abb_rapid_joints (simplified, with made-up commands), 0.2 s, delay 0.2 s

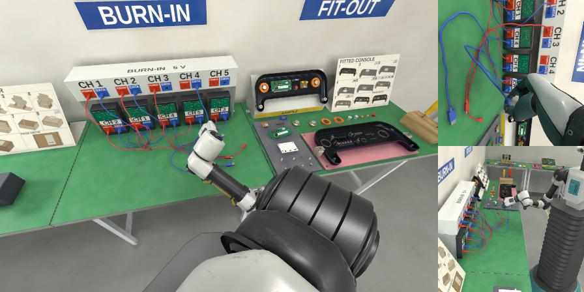R joints -5 21 120 -25 -80 -5, 381 -441 149, -7 -72 -69, 100 -10 0, 3, tips 15 34 124, 16 59 125, 7 45 63, -10 42 56, -22 42 51. Torso joints 370. Base. Head -49 49. Camera 53 -63 688, 42 -49 -76, -75 -66 2
MoveAbsJ [-5.4,21.1,120.0,-24.9,-79.6,-4.5], v10, fine, tool0;
g_MoveTo 3.2;
Set_thumb [15.2,33.5,123.9];
Set_index [15.8,58.7,125.4];
Set_middle [6.5,44.7,63.3];
Set_ring [-10.2,42.5,56.3];
Set_little [-21.8,41.6,51.1];
Set_torso [370.3];
Set_base [0.0,0.0,0.0];
Set_head [-48.8,48.6];

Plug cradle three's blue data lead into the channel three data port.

MoveAbsJ [3.6,26.3,119.9,-5.2,-74.2,-21.9], v400, fine, tool0;
g_MoveTo 0.5;
Set_thumb [17.1,49.4,117.9];
Set_index [18.8,43.3,119.2];
Set_middle [6.5,44.7,62.9];
Set_ring [-10.4,42.6,56.5];
Set_little [-21.5,41.7,50.8];
Set_base [0.0,-0.1,0.0];
